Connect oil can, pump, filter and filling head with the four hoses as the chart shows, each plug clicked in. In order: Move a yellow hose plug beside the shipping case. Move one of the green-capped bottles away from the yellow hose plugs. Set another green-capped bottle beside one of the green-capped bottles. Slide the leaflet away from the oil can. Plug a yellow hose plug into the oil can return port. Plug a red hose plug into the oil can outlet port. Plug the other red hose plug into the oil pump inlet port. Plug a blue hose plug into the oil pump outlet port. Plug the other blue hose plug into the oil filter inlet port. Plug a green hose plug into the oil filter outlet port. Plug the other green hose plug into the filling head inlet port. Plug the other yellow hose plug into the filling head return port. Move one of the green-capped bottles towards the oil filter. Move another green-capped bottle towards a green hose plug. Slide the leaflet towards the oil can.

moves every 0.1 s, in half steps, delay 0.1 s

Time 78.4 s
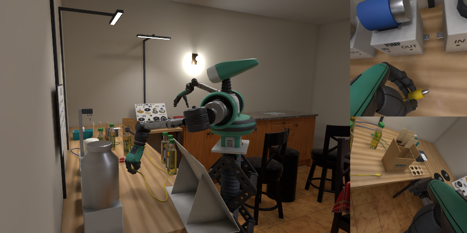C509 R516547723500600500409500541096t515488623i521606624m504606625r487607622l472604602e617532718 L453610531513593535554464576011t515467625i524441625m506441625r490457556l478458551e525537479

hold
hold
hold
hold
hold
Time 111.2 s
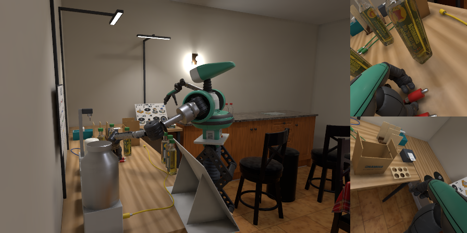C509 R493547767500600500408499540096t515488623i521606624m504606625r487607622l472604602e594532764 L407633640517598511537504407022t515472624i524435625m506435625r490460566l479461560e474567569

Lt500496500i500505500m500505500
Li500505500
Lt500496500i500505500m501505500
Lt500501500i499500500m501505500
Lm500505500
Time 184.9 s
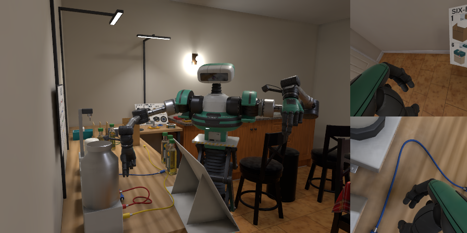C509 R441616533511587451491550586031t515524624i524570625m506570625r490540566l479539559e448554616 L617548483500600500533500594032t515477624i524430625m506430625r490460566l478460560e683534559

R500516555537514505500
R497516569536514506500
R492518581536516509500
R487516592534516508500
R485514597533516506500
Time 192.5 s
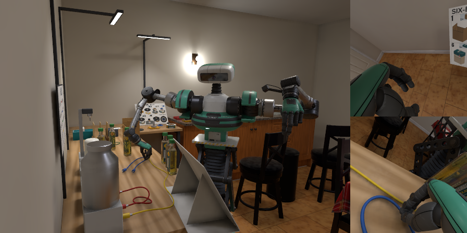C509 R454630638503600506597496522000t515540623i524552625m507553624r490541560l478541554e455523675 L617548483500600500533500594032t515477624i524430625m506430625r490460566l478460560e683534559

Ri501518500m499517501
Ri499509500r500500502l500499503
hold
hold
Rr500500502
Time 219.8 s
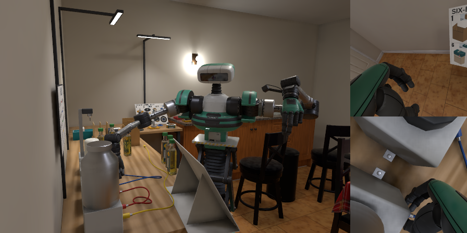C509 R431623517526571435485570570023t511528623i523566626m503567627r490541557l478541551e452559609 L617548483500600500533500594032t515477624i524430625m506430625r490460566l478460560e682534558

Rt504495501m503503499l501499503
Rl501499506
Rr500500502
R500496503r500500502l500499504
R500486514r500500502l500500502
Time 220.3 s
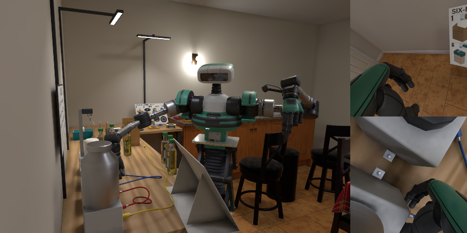C509 R431623517526571435485570570032t514523624i524570625m506570626r490540563l479539558e452559609 L617548483500600500533500594032t515477624i524430625m506430625r490460566l478460560e683534559

R503474525r500500502l500500501
R515462531r500500502
R530456526r500500502
R543454519
R546458513
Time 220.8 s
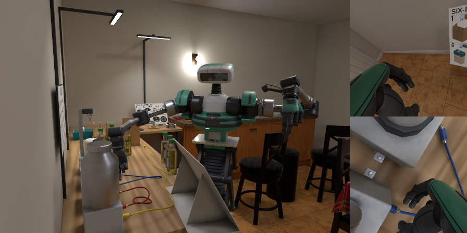C509 R436614523526571435485570570032t514523624i524570625m506570626r490540566l478539559e448556619 L617548483500600500533500594032t515477624i524430625m506430625r490460566l478460560e683534559

R533472506
hold
hold
hold
hold
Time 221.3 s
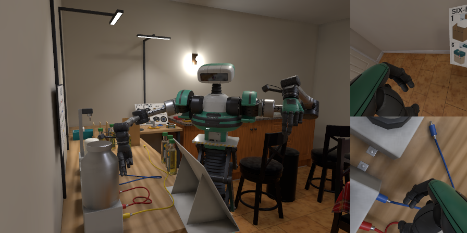C509 R440610524526571435485570570032t514523624i524570625m506570626r490540566l478539559e447555620 L617548483500600500533500594032t515477624i524430625m506430625r490460566l478460560e683534558

R500462500500496500500 L503514508499486501500
R500424503501492499500 L503528514497472506500
R499400504504488501500 L502528516497466506500
R499404507506482503500 L502518510499466504500
R499410507507474504500 L500510506500464503500
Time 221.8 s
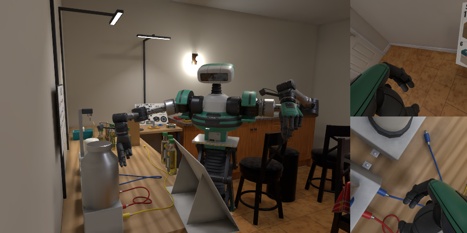C509 R440593525531573439479568570032t514523624i524570625m506570626r490540566l478539559e446550619 L618553486497600498513502599032t515477624i524430625m506430625r490460566l478460560e684533562

R499418510510468504500 L499510504500464503500
R499426510511464505500 L500512506500466500500
R497434511510462507500 L500514508501468499500
R500442511509462508500e501464484 L500508506501478499500
R499450513509464508500e500460489
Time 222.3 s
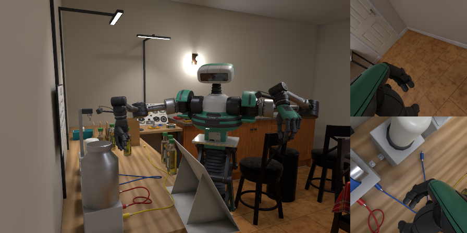C509 R440575528543579457454561565032t514523624i524570625m506570626r490540566l478539559e446542614 L618556487497600498485502599032t515477624i524430625m506430625r490460566l478460560e683535559

R499456513509464508500e501464490
R500462514509462508500e501468493
R502464513507462510500e500462497
R500466511506462511500e500468500
R500468511504464510500e500470503
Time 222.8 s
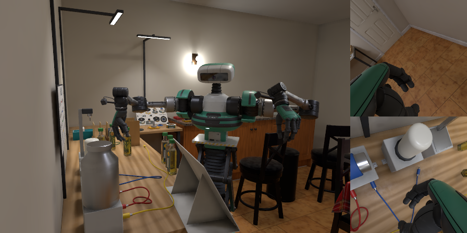C509 R440565532547585477430552549032t514523624i524570625m506570626r490540566l478539559e446533613 L618556487497600498484502599032t515477624i524430625m506430625r490460566l478460560e682535558

R502472513504464510500e499470507
R502474513503462511500e498468514
R502478516503462511500e496478516
R502474513502462513500e499480516
R502478513502464513500
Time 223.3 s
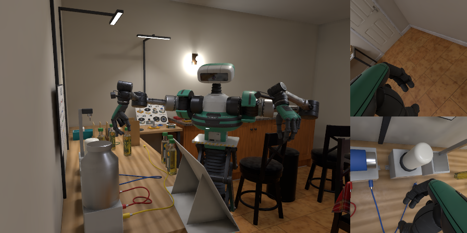C509 R441559536543590495413543524032t514523624i524570625m506570626r490540566l478539559e446527616 L618556487497600498484502599032t515477624i524430625m506430625r490460566l478460560e682535558

R502478513500464511500
R503480514500462511500
R503482514499462513500
R503484514497462511500
R503484514497464511500
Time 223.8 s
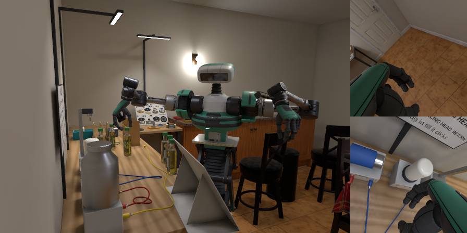C509 R441555540533594507406533494032t514523624i524570625m506570626r490540566l478539559e445526621 L618556487497600498484502599032t515477624i524430625m506430625r490460566l478460560e682535558

R503486514496464510500
R502486516496464510500
R502488516496462510500
R503488517495462511500
R503490517493462510500
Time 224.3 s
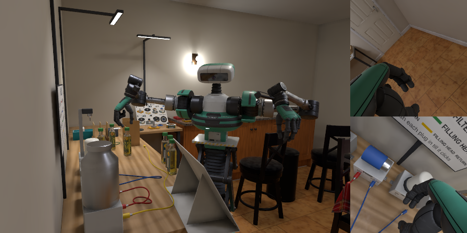C509 R441551544520597513410523462032t514523624i524570625m506570626r490540566l478539559e444526629 L618556487497600498484502599032t515477624i524430625m506430625r490460566l478460560e682535558

R503490517492464509500
R503492517493464507500
R503492517493462507500
R503492517490462507500
R502492516490464507500
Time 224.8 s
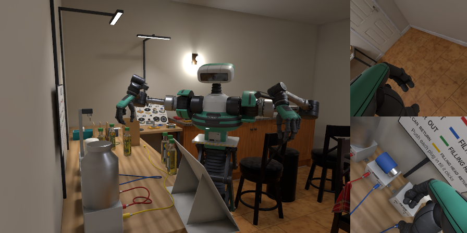C509 R441549548508599510426513434032t514523624i524570625m506570626r490540566l478539559e443529640 L618556487497600498484502599032t515477624i524430625m506430625r490460566l478460560e682535558

R502494518490464507500
R502496518490462504500
R502496518489462503500
R500496517489464503500
R500498517489466503500
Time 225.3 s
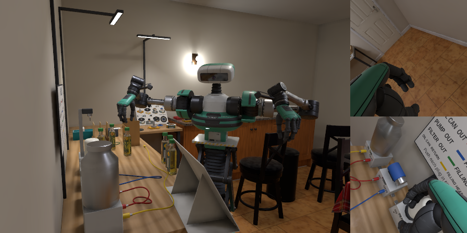C509 R442548552501600503451503413032t514523624i524570625m506570626r490540566l478539559e445531652 L618556487497600498484502599032t515477624i524430625m506430625r490460566l478460560e682535558

R500498511493478502500
hold
hold
R500500497500500500500
hold
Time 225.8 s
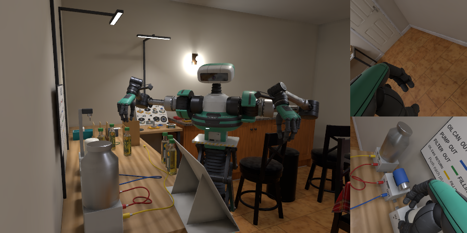C509 R442548554500600500460500408032t514523624i524570625m506570626r490540566l478539559e445532655 L618556487497600498484502599032t515477624i524430625m506430625r490460566l478460560e682535558

B500499497
B499497488
R499500501 B497493475
B495489462
L496498504 B494485450
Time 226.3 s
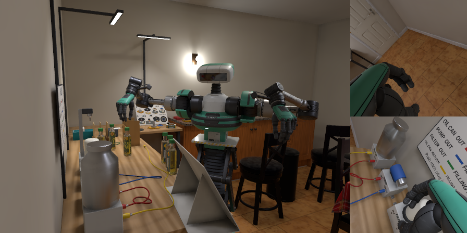C509 R436548563500600500455500411032t514523624i524570625m506570626r490540566l478539559e446532665 L608556486497600498490502600032t515477624i524430625m506430625r490460566l478460560e676535553

B492482439
B491479430
B490477424
B490476420
B489476418
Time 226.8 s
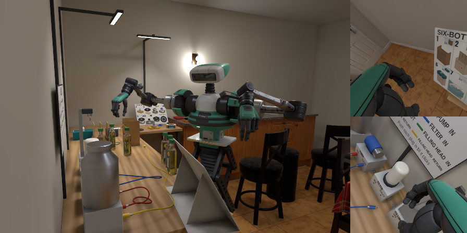C509 R418548606500600500434500425032t514523624i524570625m506570626r490540566l478539559e453532702 L565556489497600499515502599032t515477624i524430625m506430625r490460566l478460560e649535538

B489477419
B490478423
B491479429
B492481437
B493484447
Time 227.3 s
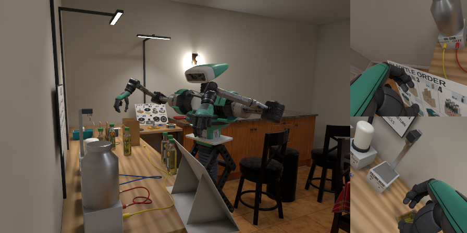C509 R411548655500600500417500444032t514523624i524570625m506570626r490540566l478539559e470532739 L524556504497600499540502592032t515477624i524430625m506430625r490460566l478460560e617535529

B495488459
B497492473
B499496487
B500497491
B501495485
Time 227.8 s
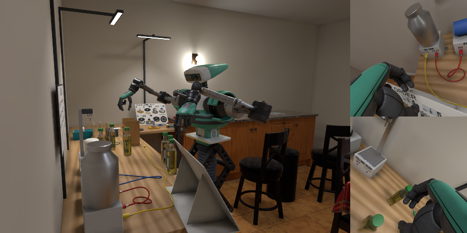C509 R412548672500600500412500452032t514523624i524570625m506570626r490540566l478539559e478532750 L511556512496600500548502588032t515477624i524430625m506430625r490460566l478460560e605535528

B503491472
B504487459
B505483446
B505480436
R500500503 B505478428
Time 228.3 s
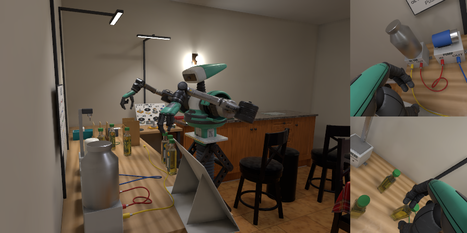C509 R413548699500600500406500466032t514523624i524570625m506570626r490540566l478539559e490532766 L485556525496600500561502579032t515477624i524430625m506430625r490460566l478460560e581535527

B505476423
B506475419
B506474418
B506475420
B506476425
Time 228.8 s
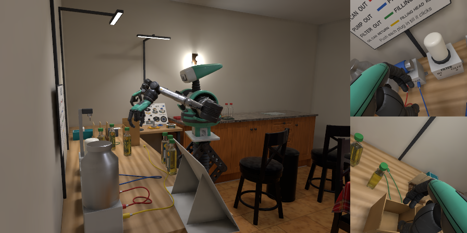C509 R425548746500600500400500493032t514523624i524570625m506570626r490540566l478539559e517532789 L446556559497600501581502559032t515477624i524430625m506430625r490460566l478460560e539535534

B506479431
B505481440
B504485451
B503488463
B502493476
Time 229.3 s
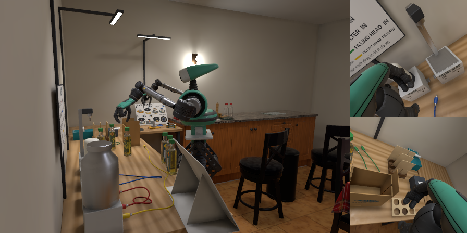C509 R441548777500600500401500513032t514523624i524570625m506570626r490540566l478539559e540532800 L424556589497600502591502542032t515477624i524430625m506430625r490460566l478460560e511535546

hold
hold
hold
hold
hold
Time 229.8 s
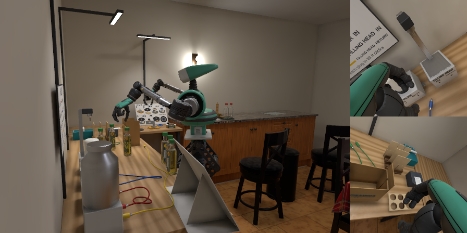C509 R442548779500600500401500515032t514523624i524570625m506570626r490540566l478539559e542532801 L423556591497600502591502540032t515477624i524430625m506430625r490460566l478460560e508535547

hold
hold
hold
L500506497500498500500
L493538490500486500500
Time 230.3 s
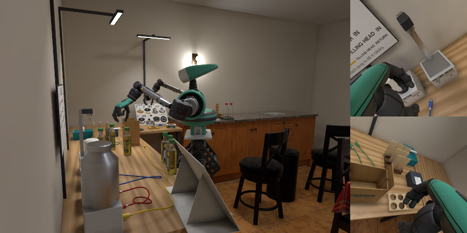C509 R442548779500600500401500515032t514523624i524570625m506570626r490540566l478539559e542532801 L423556592497600502591502541032t515477624i524430625m506430625r490460566l478460560e508535547

L485574483500472500500
L483594481503466500500
L481594479501464501500
L484592479501464501500
L487590479501462501500
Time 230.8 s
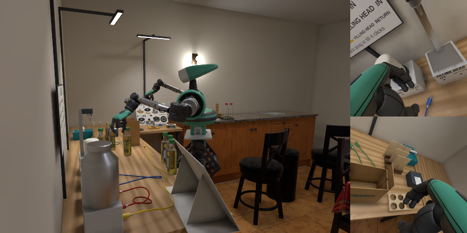C509 R442548779500600500401500515032t514523624i524570625m506570626r490540566l478539559e542532801 L419577587496600502576501564032t515477624i524430625m506430625r490460566l478460560e506539548

L491588480500464503500
L491586480500464503500
L492584482500464503500
L494582480500462503500
L495582482499464504500
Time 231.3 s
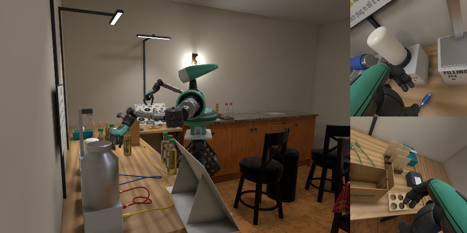C509 R442548779500600500401500515032t514523624i524570625m506570626r490540566l478539559e542532801 L416601581493600501549502587032t515477624i524430625m506430625r490460566l478460560e501547551

L495580482499464504500
L495580482500464503500e474532519
L494578483500464503500
L493570485497468503500
L494560489499474501500
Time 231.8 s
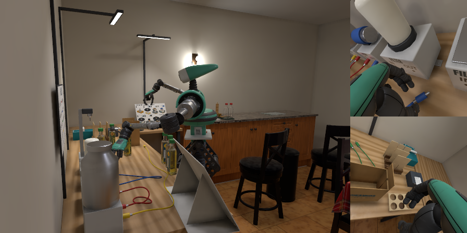C509 R442548779500600500401500515032t514523624i524570625m506570626r490540566l478539559e542532801 L415619577490600498523504597032t515477624i524430625m506430625r490460566l478460560e495556556

L498536493499484501500
hold
hold
L500498500
hold
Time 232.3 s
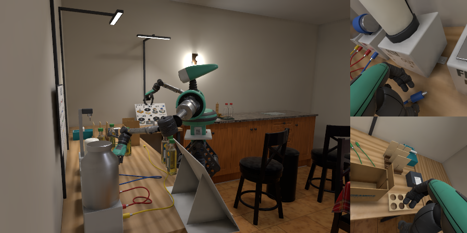C509 R442548779500600500401500515032t514523624i524570625m506570626r490540566l478539559e542532801 L415624576490599497516505599032t515477624i524430625m506430625r490460566l478460560e493559558

L503506494501500496500
L508516486500500489500
L512526481498500487500
L508530486497500492500
L504528493498500496500
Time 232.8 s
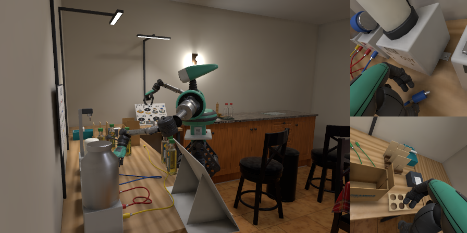C509 R442548779500600500401500515032t514523624i524570625m506570626r490540566l478539559e542532801 L416628573497600496516504599032t515477624i524430625m506430625r490460566l478460560e493560558

L501526499
L501522501
L500518500
L500512500
hold
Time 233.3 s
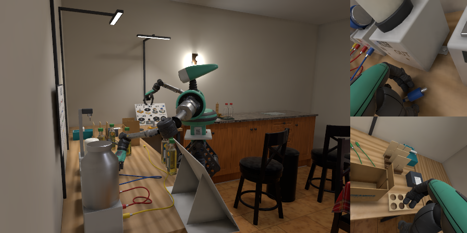C509 R443548779500600500401500515032t514523624i524570625m506570626r490540566l478539559e542532801 L416633573497600496517504599032t515477624i524430625m506430625r490460566l478460560e493561559

Lt500499501
Lt500500501
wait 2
L500504500499498499500
L500500500499496499500t501498500i500502500m500502500
Lt500495500i500504500m500504500
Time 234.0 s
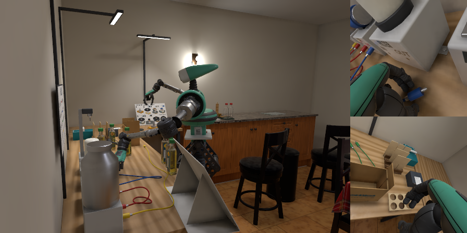C509 R443548779500600500401500515032t514523624i524570625m506570626r490540566l478539559e542532801 L416633573498600496515504599030t515476624i524431625m506430625r490460566l478460560e492562559

Lm500504500
Lt500495500i500504500m500504500
L500500500t500495500i500504500m500504500
Li500504500m500504500
Lt500496500i500504500m500504500
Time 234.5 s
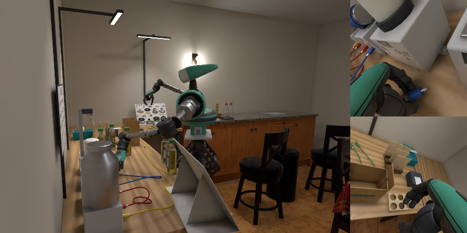C509 R442548779500600500401500515032t514523624i524570625m506570626r490540566l478539559e542532801 L416633573498600496515504599018t515470624i524437625m506437625r490460566l478460560e492562560

Lt500495500i500504500m500504500
Lt500495500i500504500m500505500
Lt500499500i499500500m500505500
Lt501495498i499502499m500501499
Lt501487496i499506498m500504498r500499498l501500498
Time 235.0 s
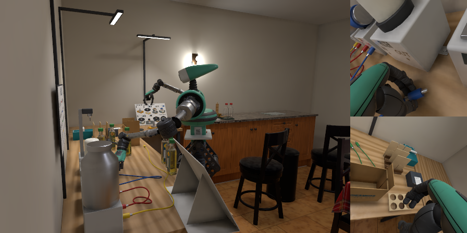C509 R442548779500600500401500515032t514523624i524570625m506570626r490540566l478539559e542532801 L416633573498600496515504599014t515468625i524439625m506441626r490460566l478460560e492562560

Lt502480493i499509497m499506496r500500497
Lt501485495i499507498m499506497l501500497
L500498500i498507498r500500497
L500492500i498508498r500500497l500500498
L499484499l500500498
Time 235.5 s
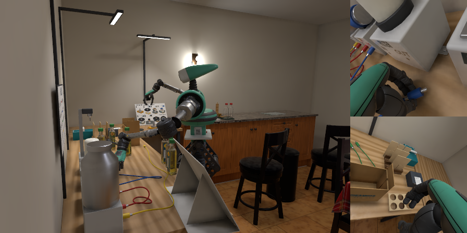C509 R442548779500600500401500515032t514523624i524570625m506570626r490540566l478539559e542532801 L416632573498600496515504599011t515466624i523439626m506440625r490460562l479460556e492562560

L499470499i499509497m500507497r500500497l500500498
L500456500t501485495l500499498
L500446500r500499497l500499498
L501442499t502484495l500499498
L500440500r500499498l500499498
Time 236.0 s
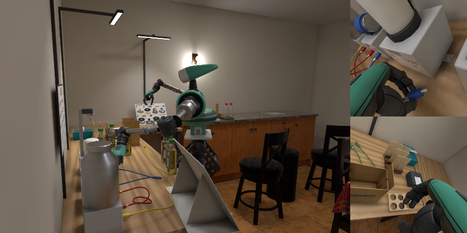C509 R442548779500600500401500515032t514523624i524570625m506570626r490540566l478539559e542532801 L416622573498600496515504599011t514466624i524440625m506440625r490459558l478459553e493558558

L500444500i498509497l500499498
L500464500t502483495r500499499
Lt502483494m500508497
Lt502482494r499499499
hold
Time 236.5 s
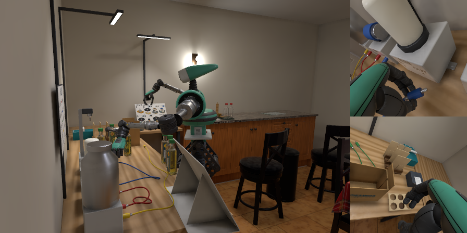C509 R442548779500600500401500515032t514523624i524570625m506570626r490540566l478539559e542532801 L416614573498600496515504599011t514466624i523440625m506440625r490458557l478458551e493556557

Li499510496r499499499
L508496491503498500500m499508496
L522488480510492498500
L535482467518488498500i498510497
L539478465523484499500
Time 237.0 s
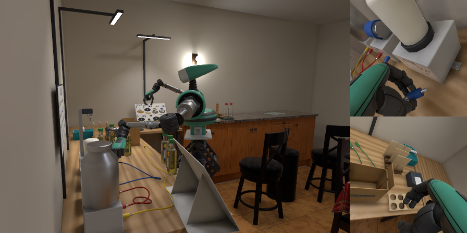C509 R442548779500600500401500515032t514523624i524570625m506570626r490540566l478539559e542532801 L421612569498600504509496600011t514466624i524440625m506441625r490458556l478458551e497552554

L536476465525482499500t502481493m500509496r500499500
L529474472528480499500
L521478478530478501500
L514482486530478501500
L510488490530480501500
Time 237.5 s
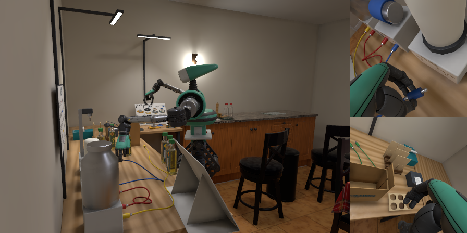C509 R442548779500600500401500515032t514523624i524570625m506570626r490540566l478539559e542532801 L427607565495597526493474596011t514466624i524440625m506441625r490457556l478458551e507543548

L505494491530480504500
L507502490528478505500
L510510490530478506500
L512518487528480508500
L519528483528480508500
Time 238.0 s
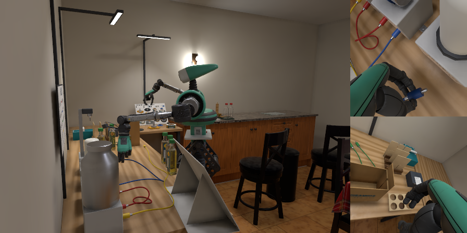C509 R442548779500600500401500515032t514523624i524570625m506570626r490540566l478539559e542532801 L428608563484587548478450584011t514466624i524440625m506441625r490457556l478458551e513537546

L528536477527480509500
L536544471527478509500
L539546468524480509500
L537544469520484508500
L529532475513490507500
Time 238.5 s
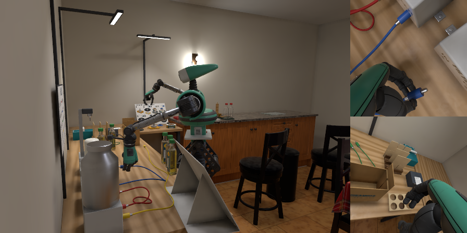C509 R442548779500600500401500515032t514523624i524570625m506570626r490540566l478539559e542532801 L436618557469573561470431566011t514466624i524440625m506441625r490457556l478458551e520529545

hold
hold
L501500501
hold
L497502497
